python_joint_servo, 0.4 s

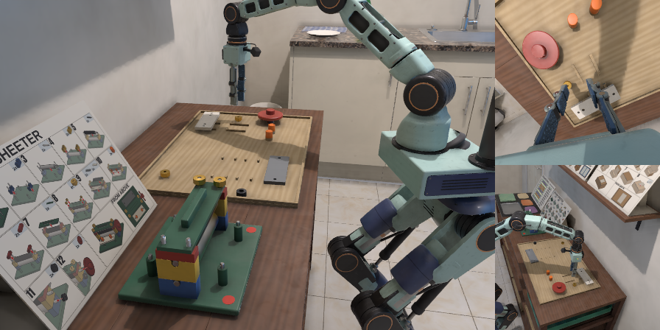R joints 43 47 2 60 -1 74 -11, 499 -423 113, 1 0 -100, 51 86 1, 44. Torso joints 240. Base. Camera 607 1027 548, -9 -90 -44, -99 10 -1
arm.servo_j([0.752, 0.812, 0.029, 1.041, -0.012, 1.285, -0.196])
arm.gripper.move(0.044)
torso.move(0.240)
base.move(0.000, 0.000, 0.000)

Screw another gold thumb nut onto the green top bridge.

arm.servo_j([0.795, 0.907, 0.028, 0.936, -0.022, 1.291, -0.280])
